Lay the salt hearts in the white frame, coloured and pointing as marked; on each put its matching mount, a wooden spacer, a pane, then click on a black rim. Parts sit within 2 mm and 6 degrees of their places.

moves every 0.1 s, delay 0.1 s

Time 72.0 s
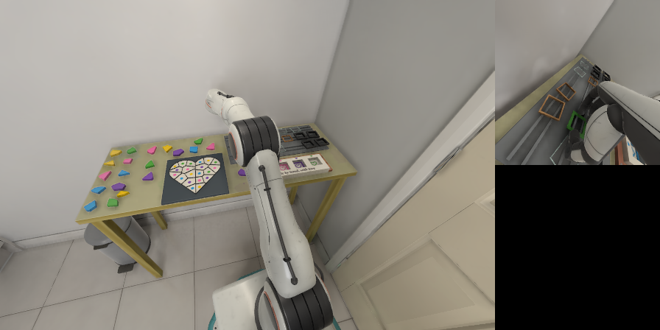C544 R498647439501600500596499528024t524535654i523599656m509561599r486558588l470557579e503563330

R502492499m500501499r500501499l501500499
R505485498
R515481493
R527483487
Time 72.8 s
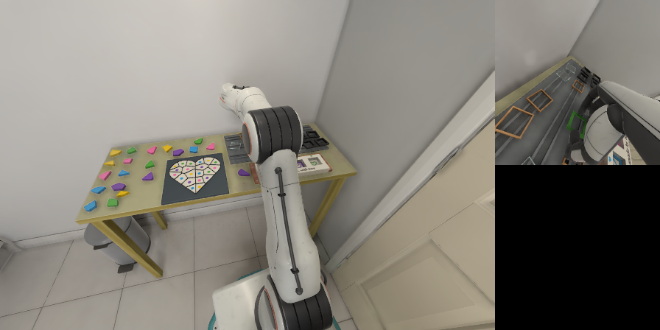C544 R517639430501600500596499527024t524535655i523599657m509562597r486559587l470557578e511552321

R548499476
R548499477500501500500
R548499477500502499500
R549499476
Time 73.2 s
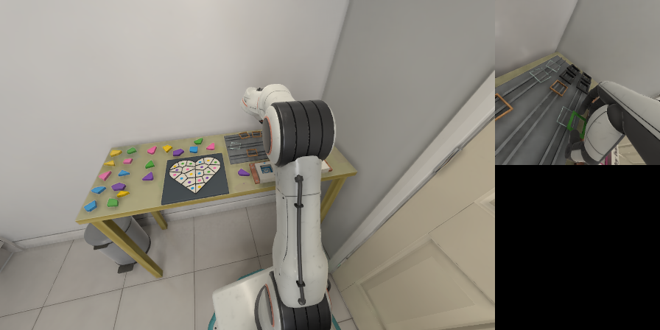C544 R538639421500600501597500526024t524535655i523599657m509562597r486559587l470557578e520544310

R548499476
R548499476500501500500
R546499477500502500500
R543499479
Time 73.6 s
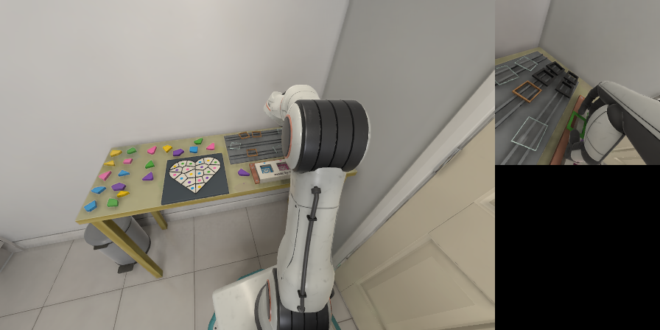C544 R559639411500600501597500524024t524535655i523599657m509562597r486559587l470557578e526539301

R535501482
R528502486
R519504490
R511505494
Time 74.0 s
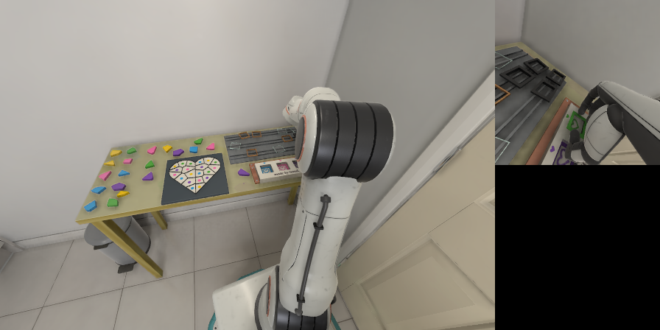C544 R573640404500600501597500524024t524535655i523599657m509562597r486559587l470557578e530538296

R504503497500501499500
hold
hold
R500499500
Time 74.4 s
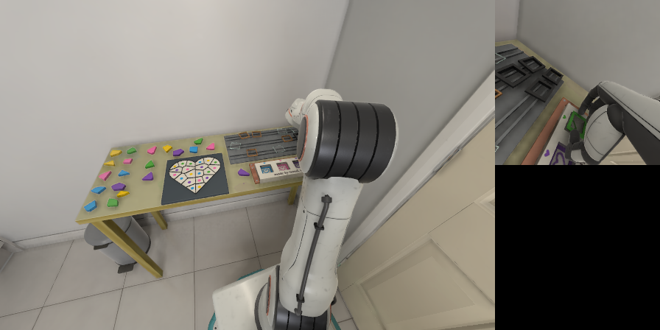C544 R575641403500600501597500523024t524535655i523599657m509562597r486559587l470557578e530537296

R500500500
R500503499
R500505499
R500504499
hold
